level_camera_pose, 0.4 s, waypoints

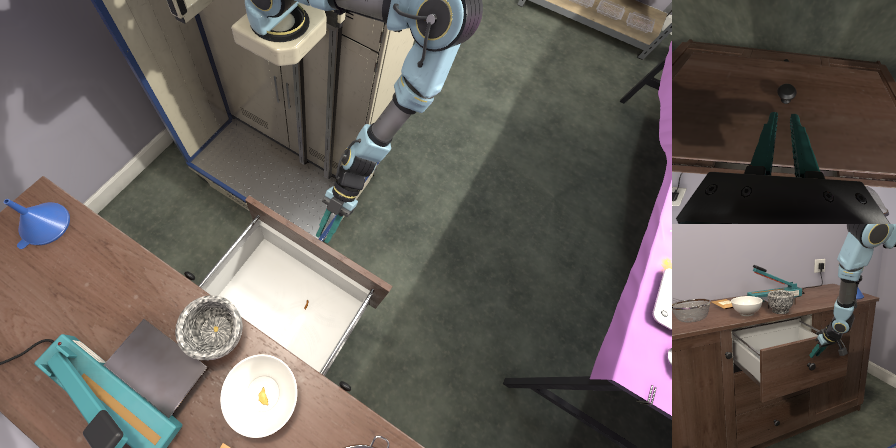R 13 942 376, -34 79 -51, 84 1 -54, 18. Camera 1665, 5 92 40, 100 -5 0
R503735344466579449584501446018

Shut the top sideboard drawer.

R500736339
